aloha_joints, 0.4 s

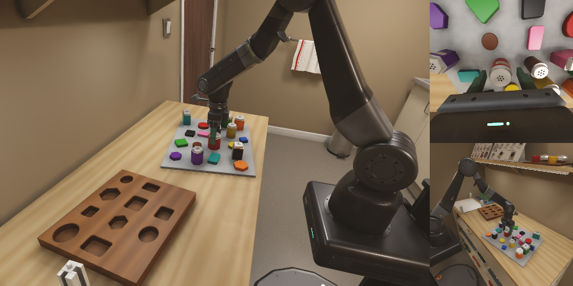R joints 24 46 84 0 50 -24, 512 -268 57, 0 0 -100, 0 -100 0, 67. Torso joints 499. Camera 384 537 497, 13 -86 -50, -98 -20 8
[0.410, 0.809, 1.463, 0.000, 0.870, -0.411, 0.61, 0.499]

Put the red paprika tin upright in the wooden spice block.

[0.409, 0.813, 1.464, 0.000, 0.866, -0.410, 0.35, 0.499]
